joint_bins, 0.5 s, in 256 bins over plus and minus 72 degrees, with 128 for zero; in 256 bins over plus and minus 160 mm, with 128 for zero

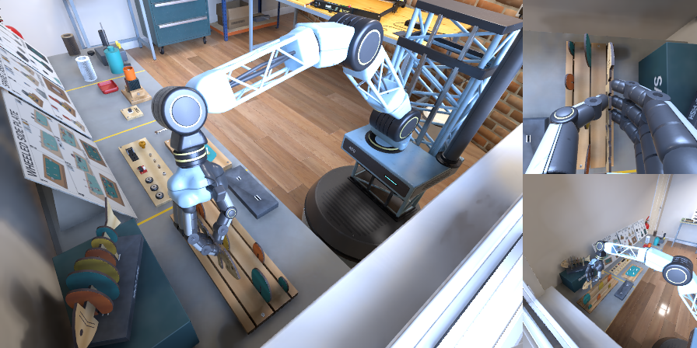R joints -2 40 6 58 20 77 -2, 891 182 901, 5 41 -91, 99 7 9, 0, tips 0 -13 175, 30 9 177, 0 9 177, -30 9 177. Torso joints 182. Camera 985 522 1439, -38 -60 -71, -86 52 2

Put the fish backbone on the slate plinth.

137 108 129 150 130 130 120 0 128 128 128 128 128 128 128 128 128 128 128 128 128
